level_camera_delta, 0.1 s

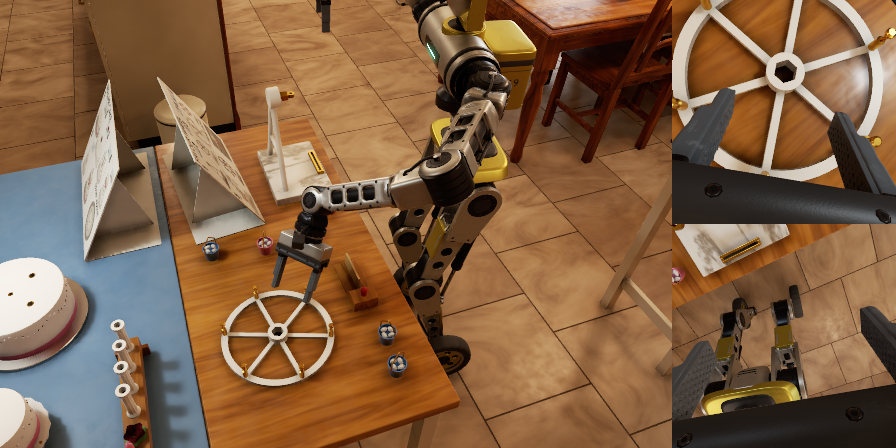R -30 636 1419, 0 100 0, -14 0 99, 110. L -91 962 771, -29 82 -49, -86 0 51, 72. Base. Camera 1069, 1 70 71, 100 -1 0

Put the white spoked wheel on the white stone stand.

R500500500 L498505497500500500500 B500500500
